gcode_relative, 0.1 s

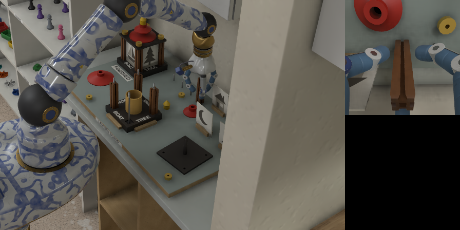R 628 19 69, 5 0 -100, 51 86 3, 36, tips 0 -26 146, 23 13 146, -23 13 147. Base. Camera -397 -1144 1173, 49 62 -62, 81 -58 5

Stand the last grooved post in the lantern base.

G91 G1 X0.0 Y0.1 Z-4.6 A0.1 B0.3 C0.0 S35.4
